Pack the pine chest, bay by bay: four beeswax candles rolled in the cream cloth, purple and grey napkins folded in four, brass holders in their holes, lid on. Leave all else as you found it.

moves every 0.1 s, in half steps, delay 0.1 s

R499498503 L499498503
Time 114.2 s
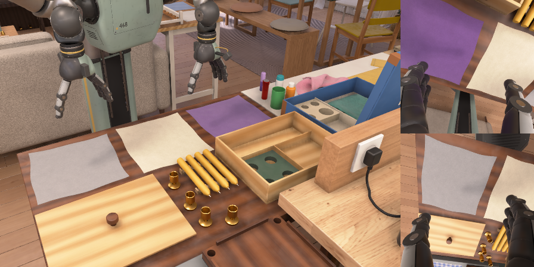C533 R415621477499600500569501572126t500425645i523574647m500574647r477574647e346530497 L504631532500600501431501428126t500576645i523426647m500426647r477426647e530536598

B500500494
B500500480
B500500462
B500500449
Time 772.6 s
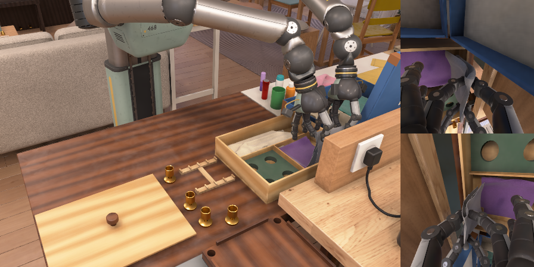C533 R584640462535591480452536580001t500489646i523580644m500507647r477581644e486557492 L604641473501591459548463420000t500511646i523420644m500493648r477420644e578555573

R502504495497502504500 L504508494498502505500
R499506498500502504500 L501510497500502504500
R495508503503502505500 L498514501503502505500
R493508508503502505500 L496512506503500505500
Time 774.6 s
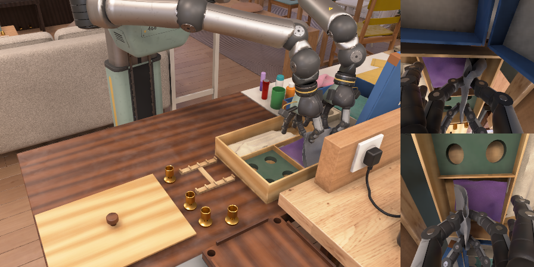C533 R579647472519598497449513585001t500489646i523580644m500507647r477581644e492564502 L599649484486596477551487415000t500511646i523420644m500493648r477420644e575557567

R489502510505500502500 L493500508
L496500505
L496500505
hold
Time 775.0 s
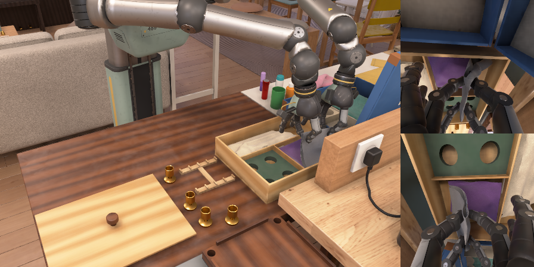C533 R578648474518598501449508585001t500489646i523580644m500507647r477581644e492565503 L598650485484597480551491415000t500511646i523420644m500493648r477420644e575557566

hold
hold
hold
R491498505
hold
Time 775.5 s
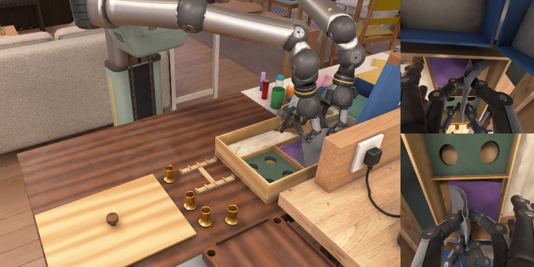C533 R578648474518598501449508585001t500489646i523580644m500507647r477581644e492565503 L598650486484597480551491415000t500511646i523420644m500493648r477420644e575557567

hold
hold
R492500502 L496498502502500499500
R490500503 L495500503
R489502505502500499500 L494502505502500499500
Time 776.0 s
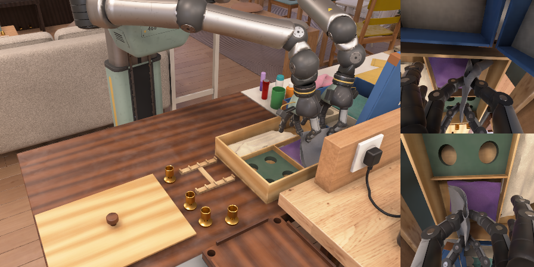C533 R577648475518598501449508585001t500489646i523580644m500507647r477581644e492564502 L598650486484597480551491415000t500511646i523420644m500493648r477420644e575557566

R490506507 L493504508503500501500
R488508508503500501500 L491506509503500501500
R487510509504500500500 L491508509504500500500
R488512511504500500500 L492510511
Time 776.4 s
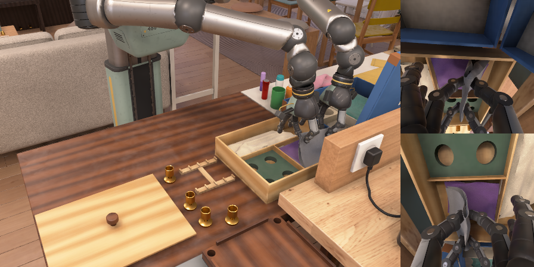C533 R576649476518598502448507585001t500489646i523580644m500507647r477581644e491564501 L597651487483597482551493414000t500511646i523420644m500493648r477420644e575558566

R488512511504500500500 L490510512504500498500
R488510511504500498500 L490508512506500499500
R488510511505500497500 L490508512
R487512509506500499500 L489510510504500500500
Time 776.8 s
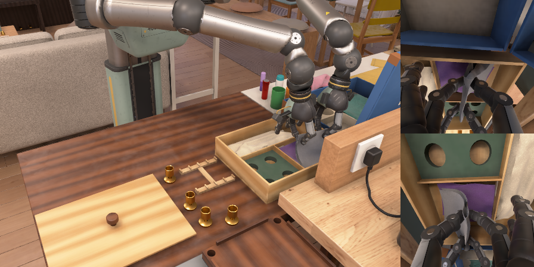C533 R575652478518598505448505586001t500489646i523580644m500507647r477581644e489564497 L596654489484598485551496414000t500511646i523420644m500493648r477420644e574558566

R488512511 L489510510504500500500
R488512513504500500500 L489510510504500498500
R488512511 L490510512504500498500
R488512511504500498500 L490510512504500500500
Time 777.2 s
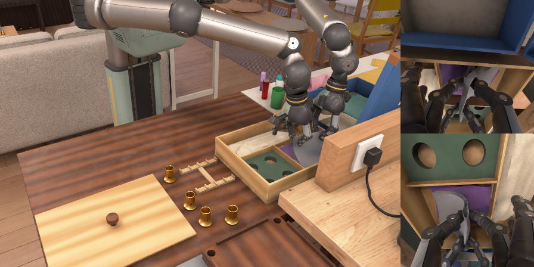C533 R574655480518598509448502586001t500489646i523580644m500507647r477581644e488565494 L594656491484598488551498414000t500511646i523420644m500493648r477420644e575559566

R488510508504500498500 L490508512
R488506508 L491506509502500499500
R491504509502500499500 L493502508
R493502508 L495500507502500499500
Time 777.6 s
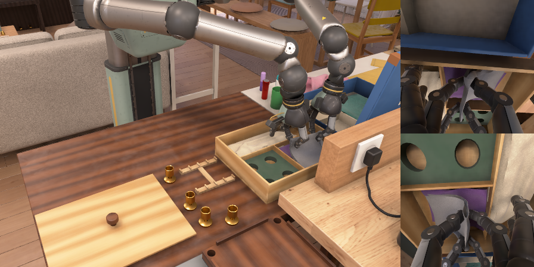C533 R572658482519598511448500586001t500489646i523580644m500507647r477581644e486566491 L593659493484598490551500414000t500511646i523420644m500493648r477420644e575560566

R494500505 L496498506
hold
L496498502
hold
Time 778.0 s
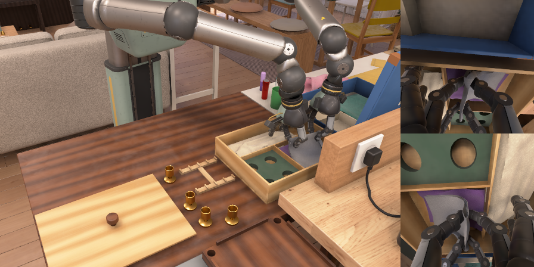C533 R572659483519598511448500586001t500489646i523580644m500507647r477581644e486566490 L592659494484598491551500414000t500511646i523420644m500493648r477420644e575559567

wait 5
Rt500506498i500502498m500491496r500502498 Lt500493497i500498499m500510495r500497499
Rt500496499i500511494m500503498r500511494 Lt500503499i500489494m500497498r500489494
Rt500485499i500519488m500516499r500514492 L496498502t500514499i500486492m500484499r500483489
Rt500482499i500518488m500520499r500513491 Lt500518499i500487491m500479499r500483489
Rt500483500m500519501r500509493 Lt500517499i500489492m500481500r500487491
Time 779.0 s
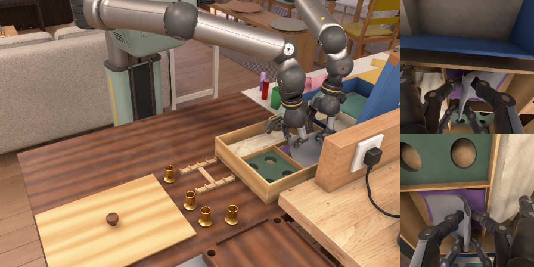C533 R572659483519598511448500586013t500483645i523593637m500514646r477592638e486566490 L592659494484598491551500414012t500516645i523409639m500487647r477408638e575560567

Rt500490500i500507494m500510500 Lt500510500i500490492r500492493
Rr500506495 Lt500505500m500496500
Rm500501500r500505496 Li500496496r500498498
Lr500496496
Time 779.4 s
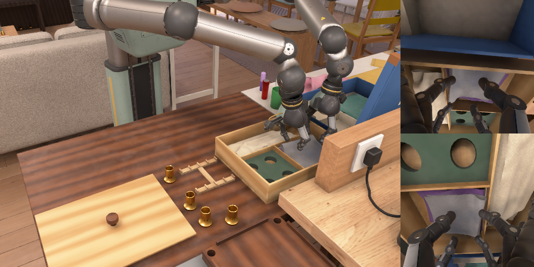C533 R572659483519598511448500586040t500470645i523602630m500528646r477596635e486566490 L592659494484598491551500414039t500529645i523399630m500472646r477401632e575560567

R495498503r500504497 L495498503501500497500r500496496
Rr500504497
R493496504501500497500r500504496 L493496504
R493496504r500503497 L494496505
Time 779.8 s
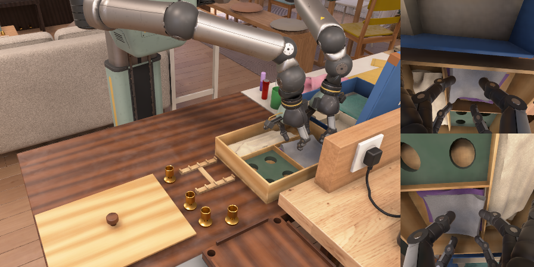C533 R571659483519597512448500586040t500470645i523602629m500528647r477600632e485566490 L592659494485599491551500414040t500530645i523398629m500472647r477401632e575559567

R493498504r500504497 L496496505
R494498505r500503498 L496496505r500496496
Rr500504497
R493498504 L493496504
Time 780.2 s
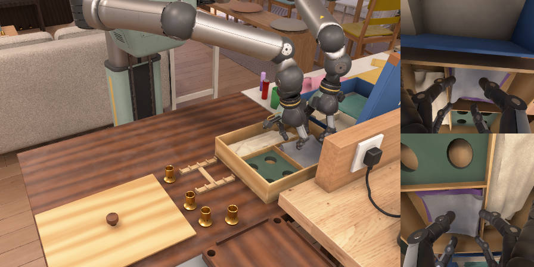C533 R571658484520597512448500586040t500470645i523602629m500528647r477601630e484565488 L591659495485599491551500414040t500530645i523398629m500472647r477401633e576559568

R493498504 L493496504
R493496504 L493496504501500497500r500496496
R493496504502500499500 L496496505
R493496504 L496494505
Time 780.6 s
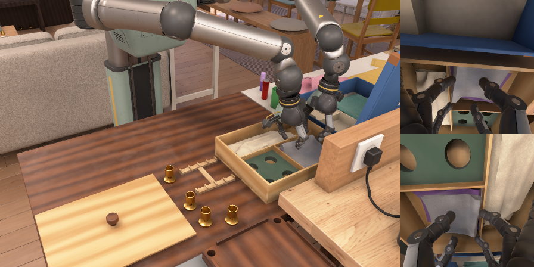C533 R570658484520597512448500586040t500470645i523602629m500528647r477603629e484565488 L591658496486599492551500414040t500530645i523398629m500472647r477402633e576558569

R493494504 L495492503
R495488503 L495488503r500496496
R494484501 L495484503
R495482503 L495482503
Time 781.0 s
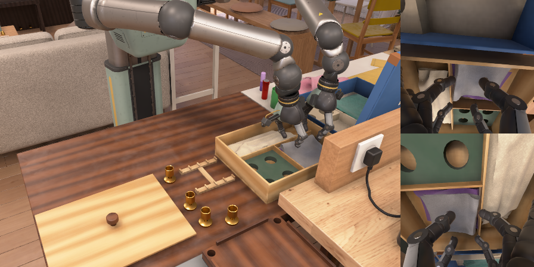C533 R570657485520597512448500586040t500470645i523602629m500528647r477603629e483564486 L590657496487599492551500414040t500530645i523398629m500472647r477402633e577557570

R495482503 L495482503
R495480503499500498500 L496480502r500494494
R496476500 L496476500
R495472498 L495470498499500498500r500496496
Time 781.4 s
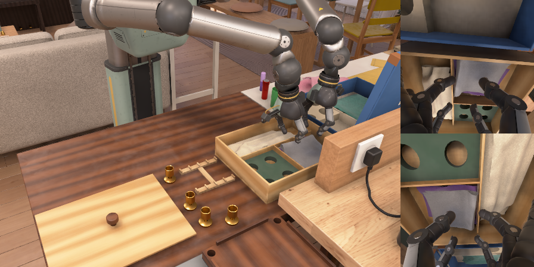C533 R570653485521597512448500586040t500470645i523602629m500528647r477603629e482562485 L590653496487599492551500414040t500530645i523398629m500472647r477402633e577555571

R495468498497500499500 L496468497497500499500r500496496
R496466497496500497500 L497466499496500497500
R496464497496500497500 L497464499496500497500r500496496
R495466496496500497500 L496466497
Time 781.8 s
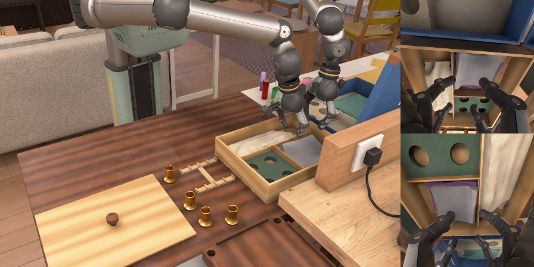C533 R569646484522597510448503586040t500470645i523602629m500528647r477603629e480557484 L590646496488599490551497414040t500530645i523398629m500472647r477402633e577551572

R495468496 L496468497497500499500
R496478497497500499500 L496476497496500497500
R497484499 L497484499r500496496e494488496
R496490502 L497490499
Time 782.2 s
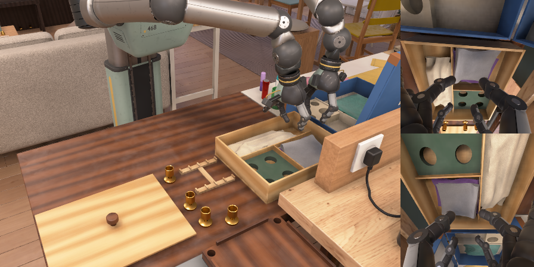C533 R569641483523597508448505586040t500470645i523602629m500528647r477603629e479554484 L590641495489599488551495414040t500530645i523398629m500472647r477402633e577548574

hold
hold
R497498499 Lr500494494
hold
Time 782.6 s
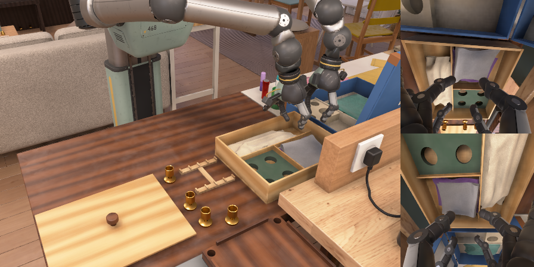C533 R569640483523597508448505586040t500470645i523602629m500528647r477603629e479553484 L590640495489599488551495414040t500530645i523398629m500472647r477402633e576547574

Lr500496496
R494498501t500497500m500503500 L496496502r500496496
R491498500500502500500 L495496503
R483498497500504500500 L494496505r500496496
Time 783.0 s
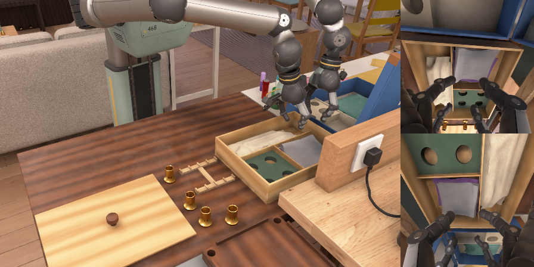C533 R569640483523597508448505585041t500470645i523602629m500528647r477603629e479553484 L590640495489599488551495414040t500530645i523398629m500472647r477402633e576547574

R470500493500508500500 L490496512
R453500488502512499500 L485494519499498498500
R435498483502516499500 L480492528
R423498481503520501500 L473492536499498498500r500496496
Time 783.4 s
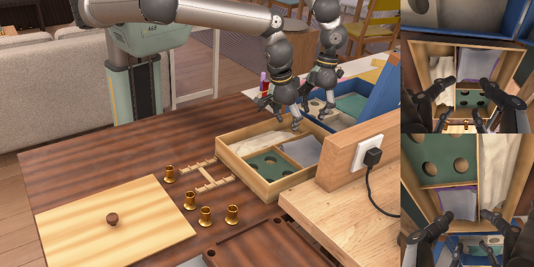C533 R562640481524597507455505589046t500467645i523602629m500531647r477603629e473552478 L588639498490599487552494415040t500530645i523398629m500472647r477402633e578546577

R416498480503522501500 L469492545498498496500
R416500480503522501500 L468490548498498496500
R414500476503524501500e432498458 L466488553498498496500
R415502478504524503500 L464488552r500496496
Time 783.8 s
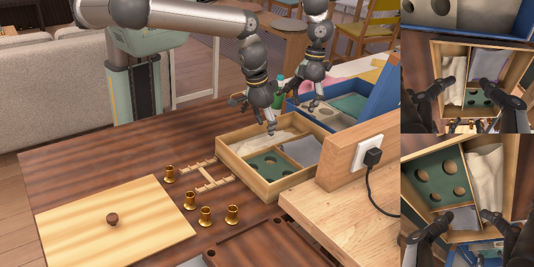C533 R547640477524597504468504595046t500467645i523602629m500531647r477603629e457552466 L583638506492599486553492415040t500530645i523398629m500472647r477402633e582544588

R412500477502524504500 L463488555499498498500
R415500478501522502500 L463490555498498496500
R417500477503522501500 L464490552498498496500
R417500477503524501500 L464490552499498498500r500496496e503490541
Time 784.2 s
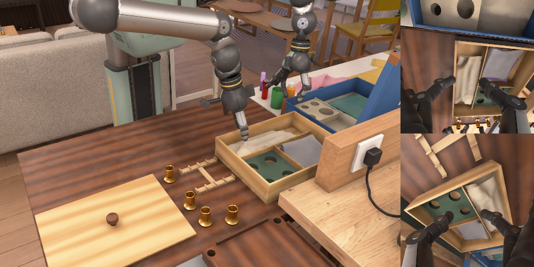C533 R526641471524597501488502599046t500467645i523602629m500531647r477603629e441551458 L574635519495599484554489416040t500530645i523398629m500472647r477402633e584543601

R419502478503524501500 L465488554501498497500e502492539
R422504479504522503500 L465488554500498496500e502498539
R427508481502520504500 L465490554e502500539
R427512479501518502500 L465490554499498498500e501498542
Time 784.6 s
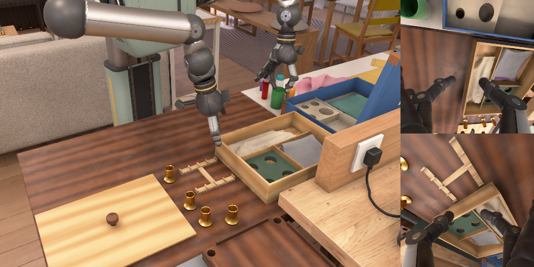C533 R509642466523597499506500600046t500467645i523602629m500531647r477603629e424553453 L567633531498599483555487417040t500530645i523398629m500472647r477403634e585542611

R422516479502516499500 L465490554498498496500r500496496
R419522478502516499500 L465490551
R421526477503516501500e424516500 L466490549499498498500
R426526477503516501500e433516505 L471492544499498498500
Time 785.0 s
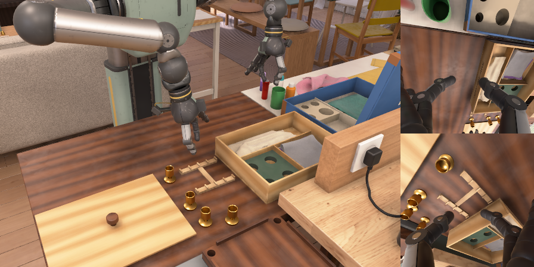C533 R492646461523597497518499598046t500467645i523602629m500531647r477603629e408556452 L559631542501598482556484418040t500530645i523398629m500472647r477403634e585542621

R428526478503516501500e432518508 L475492540499498498500
R437522483502514499500 L481494532r500496497
R453516488502510499500 L484496522499500498500
R469510491 L489496514
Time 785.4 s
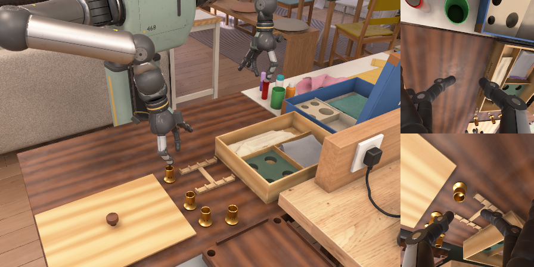C533 R478651457523597496529497596046t500467645i523602629m500531647r477603629e393560454 L554630549502598481557483419040t500530645i523398629m500472647r477402634e584543627

R484506495500504500500 Lr500496496
R495502498 L498498505
L499500503r500496497
hold
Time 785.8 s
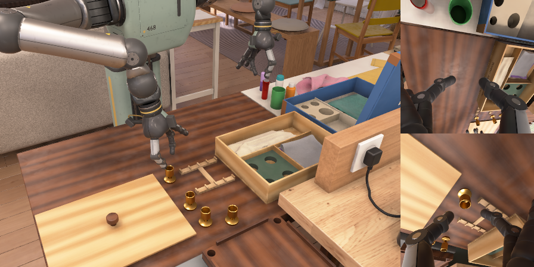C533 R474653455523597496531497595046t500467645i523602629m500531647r477603629e388562455 L553630551503598480556482419040t500530645i523398629m500472647r477401632e584543629

hold
hold
hold
L499498503
R502498504
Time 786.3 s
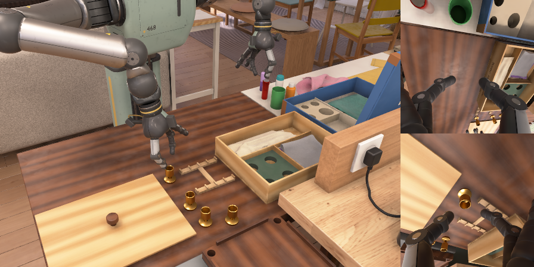C533 R474653455523597496531497595046t500467645i523602629m500531647r477603629e388562455 L553630551503598481556482419040t500530645i523398629m500472647r477397629e584543628

L499500503
R501498502
hold
hold
R498500501 L499498503
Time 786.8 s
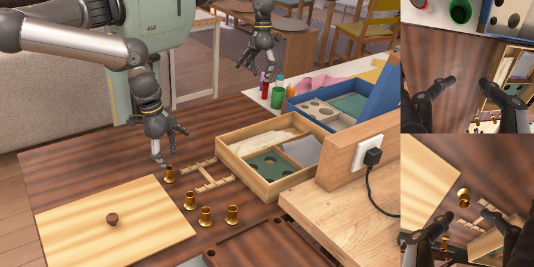C533 R475653456523597496531497595046t500467645i523602629m500531647r477603629e389562455 L554630551503598481556482419040t500530645i523398629m500472647r477397629e584543629

R498502501
R498508501
R498514501
R500520500
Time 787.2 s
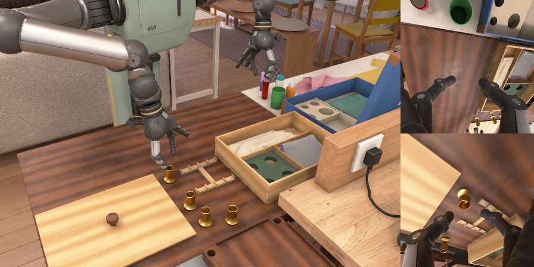C533 R475654455523597496531497595046t500467645i523602629m500531647r477603629e389562454 L554630551503598481556482419040t500530645i523398629m500472647r477397629e584543629

R499524498
R499526498
R498528501
R498522501
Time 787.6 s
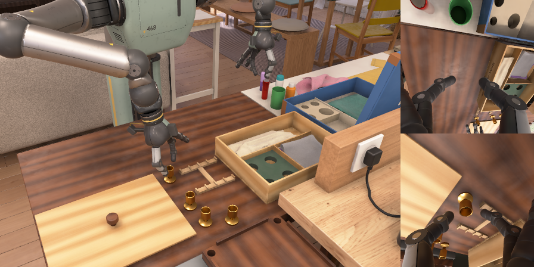C533 R475660455522597496531497595046t500467645i523602629m500531647r477603629e390564454 L554630551503598481556482419040t500530645i523398629m500472647r477397629e584543629

R500516500
R500508500
hold
hold
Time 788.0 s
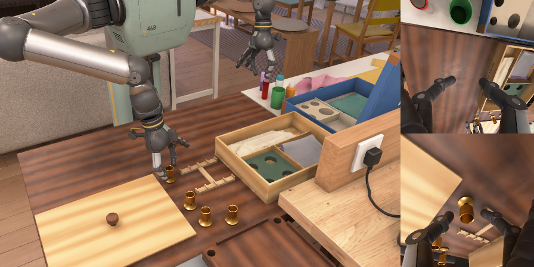C533 R475663455522597496531497595046t500467645i523602629m500531647r477603629e390566454 L554630551503598481556482419040t500530645i523398629m500472647r477397629e584543629

hold
Rt500503502m500498501
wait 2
Rt500504501m500498501
Rt500505501m500498501
Rt500506500m500498501
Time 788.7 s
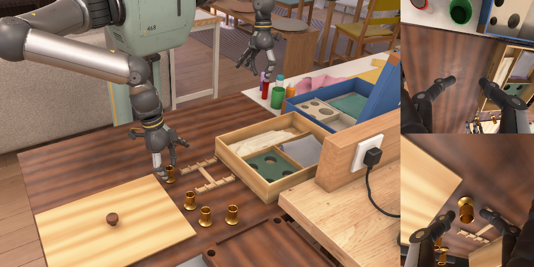C533 R475663455523597496531497595041t500470647i523602629m500529648r477603629e390566454 L554630551503598481556482419040t500530645i523398629m500472647r477397629e584543629

Rt500506500m500498501
Rt500507500m500497501
Rt500507499m500497500
Rt500507499m500496500
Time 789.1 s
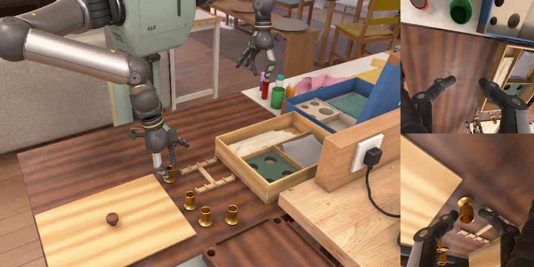C533 R475663455523597496531497595033t500476647i523602629m500527649r477603629e390566454 L554630551503598481556482419040t500530645i523398629m500472647r477397629e584543629

Rt500507499m500496500
Rt500507499m500496500
Rt500507499m500496500
Rt500507498m500495499
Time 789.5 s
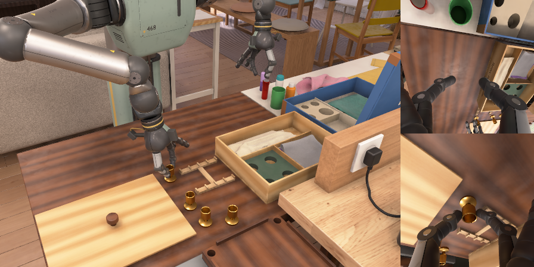C533 R475663455523597496531497595023t500482646i523602629m500523649r477603629e390566454 L554630551503598481556482419040t500530645i523398629m500472647r477397629e584543629

Rt500508498
R498492501t500508497
R498480501t500508497
R501468502t500509497
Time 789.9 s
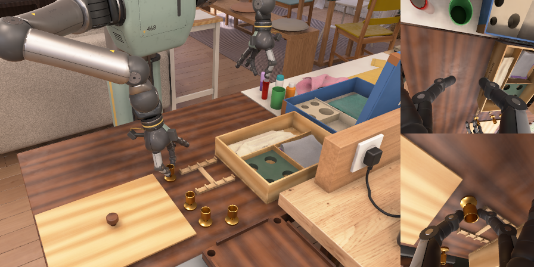C533 R475663455522597496531497595020t500487646i523602629m500525650r477603629e390566454 L554630551503598481556482419040t500530645i523398629m500472647r477397629e584543629

R505456502e507476501
R512446501
R528442502
R541448502
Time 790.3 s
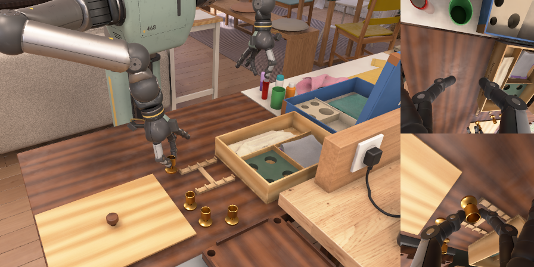C533 R476654455523597496531497595020t500489645i523602629m500527650r477603629e390562454 L554630551503598480556482419040t500530645i523398629m500472647r477397629e584543629

R550452501
R555458501
R559472501
R565484500
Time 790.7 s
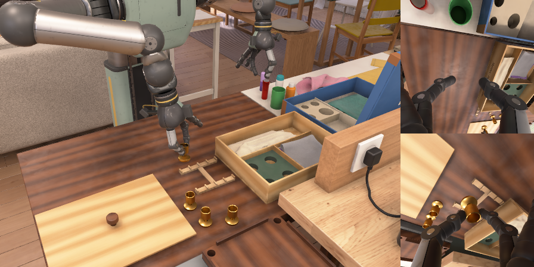C533 R487644455523597496531496595020t500490645i523602629m500527650r477603629e400557453 L554630551503598481556482419040t500530645i523398629m500472647r477397629e584543629

R568492501e575488498
R568498501e572486501
R565498500e569494503
R568496501
